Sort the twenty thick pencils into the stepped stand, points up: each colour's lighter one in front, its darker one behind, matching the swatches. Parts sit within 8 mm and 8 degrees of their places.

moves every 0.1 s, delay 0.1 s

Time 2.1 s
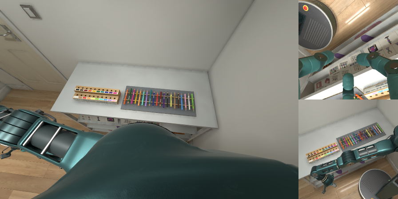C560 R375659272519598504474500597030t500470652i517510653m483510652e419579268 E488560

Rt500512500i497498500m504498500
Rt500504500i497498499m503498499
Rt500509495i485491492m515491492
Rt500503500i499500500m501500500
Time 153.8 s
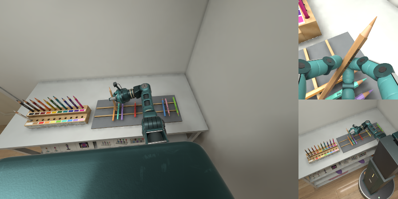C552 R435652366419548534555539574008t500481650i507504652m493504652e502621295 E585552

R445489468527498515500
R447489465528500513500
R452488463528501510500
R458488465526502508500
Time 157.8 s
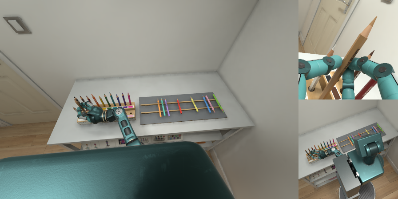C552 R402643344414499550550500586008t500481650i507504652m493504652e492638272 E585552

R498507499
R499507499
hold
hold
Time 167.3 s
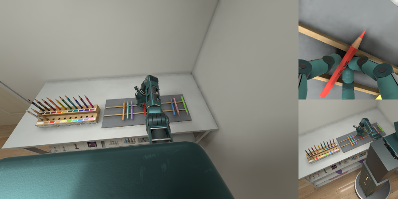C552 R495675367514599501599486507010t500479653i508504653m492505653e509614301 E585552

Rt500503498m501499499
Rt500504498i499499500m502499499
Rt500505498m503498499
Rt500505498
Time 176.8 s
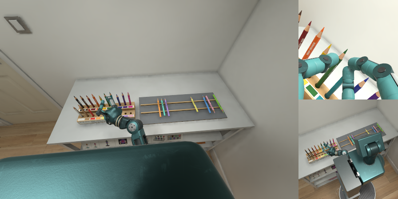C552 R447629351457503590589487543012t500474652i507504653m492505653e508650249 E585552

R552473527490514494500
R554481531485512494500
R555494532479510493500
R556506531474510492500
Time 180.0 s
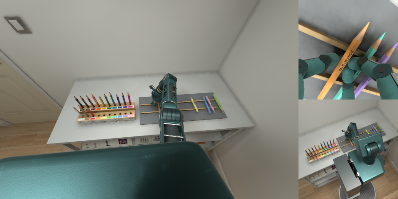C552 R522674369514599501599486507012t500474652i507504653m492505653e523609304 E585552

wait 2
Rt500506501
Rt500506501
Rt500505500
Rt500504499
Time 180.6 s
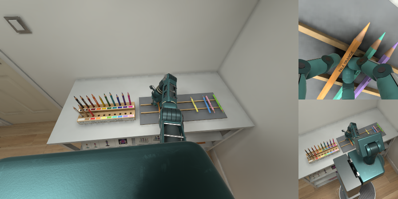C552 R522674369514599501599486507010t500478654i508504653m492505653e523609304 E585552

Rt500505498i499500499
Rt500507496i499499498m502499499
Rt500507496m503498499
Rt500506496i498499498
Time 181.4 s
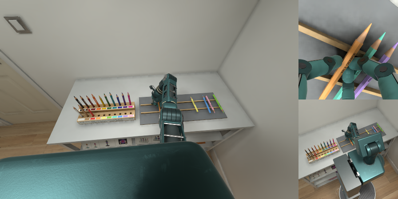C552 R522675369514599501599486507008t500481651i508505652m493504653e523609304 E585552

R497484499
R493479499502500503500
R488477498504499506500
R483482495507497510500
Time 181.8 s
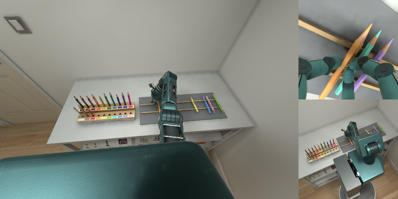C552 R520669369512599503599488507008t500481651i508505652m493504653e523611303 E585552

R477489491510495513500
R474492487512493515500
R473492483513492515500
R472492479515491515500
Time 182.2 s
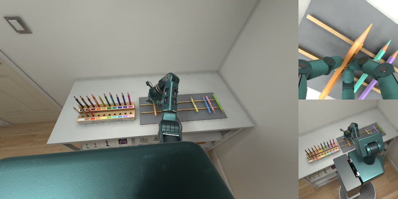C552 R510662366493598517599504514008t500481651i508505652m493504653e523622295 E585552

R469491474517489516500
R463489469520486516500
R457488466523485517500
R449486467525485518500
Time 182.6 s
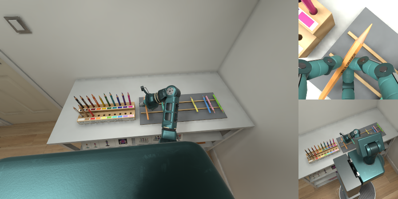C552 R495657355467586539592520534008t500481651i508505652m493504653e521637279 E585552

R443485471526486517500
R439483478527488516500
R437481485527491515500
R437480491526495513500
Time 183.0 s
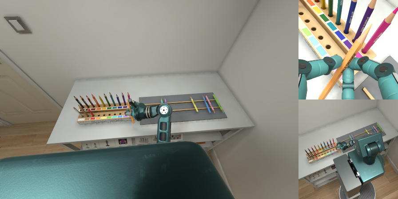C552 R467648343437551559576521562008t500481651i508505652m493504653e514648257 E585552

R436482495525498512500
R435489497524501511500
R436498498522504509500
R442508499518506506500
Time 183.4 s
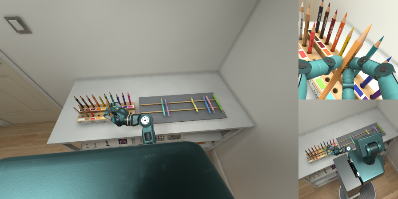C552 R442641341431519570572510569008t500481651i508505652m493504653e509650251 E585552

R451514502514506503500
R466510509508504501500
R480504514
R491501510
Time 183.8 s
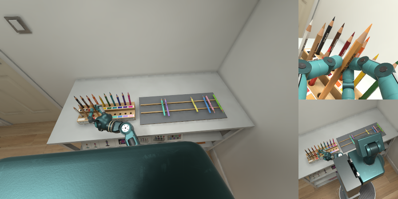C552 R421644342436500577577501564008t500481651i508505652m493504653e503649251 E585552

hold
hold
R500500500
R500501501
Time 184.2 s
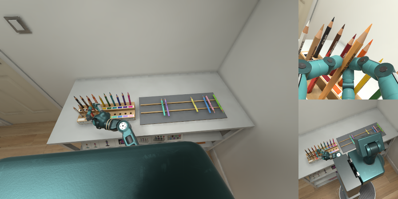C552 R419644345436500577577500564008t500481651i508505652m493504653e501648254 E585552

R500504501498500498500
R500507501497500497500
R500507501498500498500
R500507500
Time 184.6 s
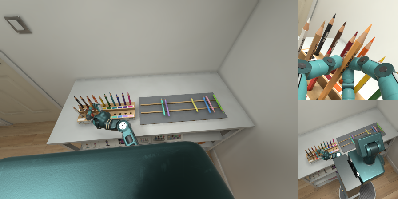C552 R419646345436503577577500564008t500481651i508505652m493504653e501648254 E585552

R500508500
R500511500
R500513500
R500513500
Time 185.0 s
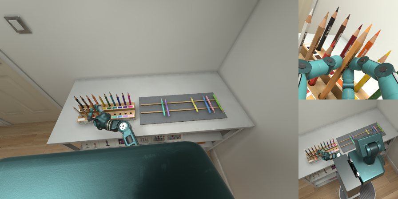C552 R419650345436504577577500564008t500481651i508505652m493504653e501648254 E585552

R500512500
R500510500
R500506500
R500502500
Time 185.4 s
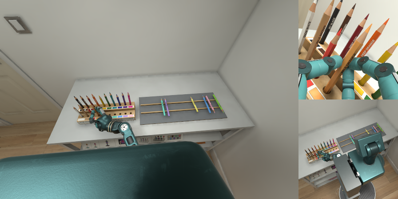C552 R419656345436504577577500564008t500481651i508505652m493504653e501648254 E585552

hold
hold
Rt500493500i499499501m501500500
Rt500490500i498499502
Rt500488500i497498502
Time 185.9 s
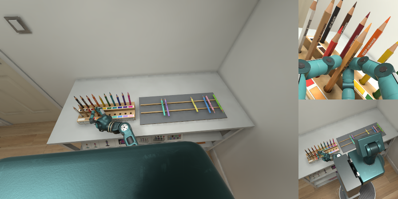C552 R419656345436504577577500564011t500476651i508505653m493504653e501648254 E585552

Rt500496501i499499500
Rt500502501
Ri500500498
Rt500503501
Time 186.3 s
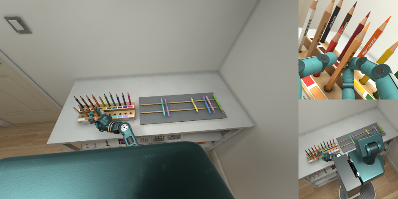C552 R419656345436504577577500564013t500473652i507504654m492504653e501648254 E585552

hold
hold
hold
R506499494
R513497489
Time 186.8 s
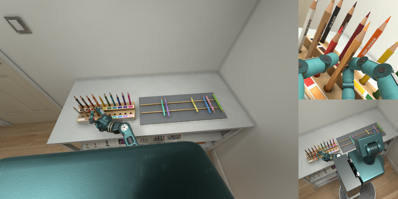C552 R420656344436504577577500564012t500474653i508504653m492504653e502648253 E585552

R522490487499500500500
R529480490498500500500
R537467502495501499500
R542457516492502498500
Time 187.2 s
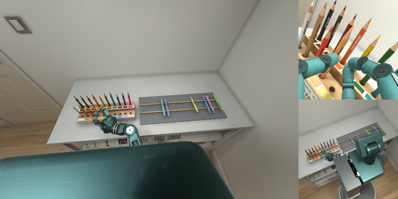C552 R430649341436506577577501564012t500474653i508504653m492504653e506650248 E585552

R545453524491504496500
R546453527491506494500
R547456529489509493500
R549462531487512491500
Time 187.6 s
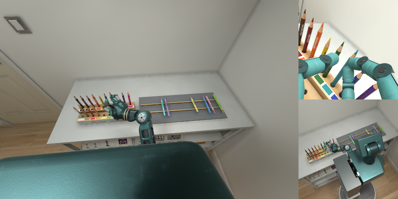C552 R450630351443521579581504558012t500474653i508504653m493504653e509649255 E585552

R553475534483515489500
R555490536478517488500
R553509533474517487500
R550525529470516486500
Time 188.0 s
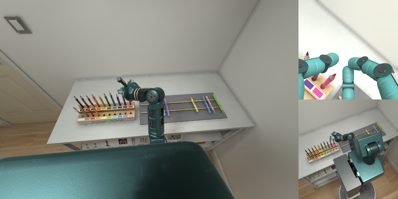C552 R477624367471557576594503534012t500474653i508504653m493504653e512636280 E585552

R543536520469514486500
R536542511470512487500
R529544504472510489500
R524542499474508491500
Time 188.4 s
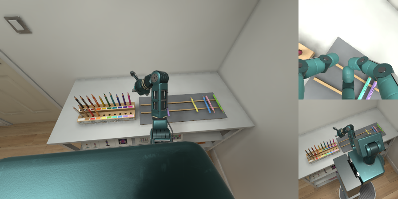C552 R494643372497589545599496517012t500474653i508504653m493504653e514625293 E585552

R521538497477507493500
R519535496480506493500
R517532494482505494500
R514529492485505495500
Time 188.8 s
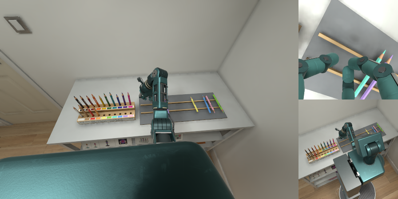C552 R503659369509599513599489510012t500474653i508504653m493504653e515617299 E585552

R510521493489504496500
R507512495493502498500
R504505498497501499500
R501502499
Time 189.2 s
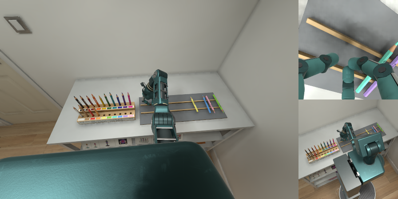C552 R507666367513599501599487507012t500474653i508504653m493504653e516613302 E585552

hold
hold
hold
B506500500
B516500500
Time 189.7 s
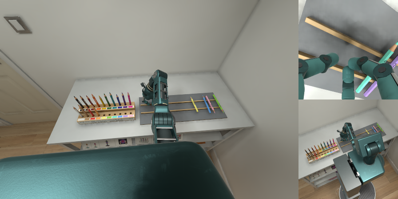C552 R507666367514599501599486507012t500474653i508504653m493504653e516614302 E585552

B528500500
B538500500
B547500500
B554500500
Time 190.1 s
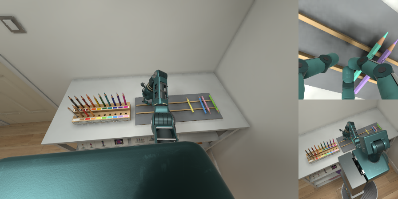C552 R507666367514599501599486507012t500474653i508504653m493504653e516614302 E585552

B560500500
B564500500
B565500500
B564500500
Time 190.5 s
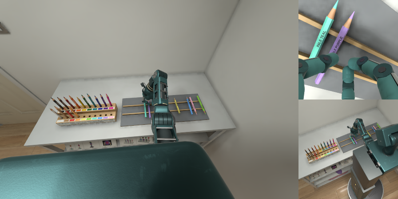C552 R507666367514599501599486507012t500474653i508504653m493504653e516614302 E585552

B562500500
B557500500
B550500500
B542500500
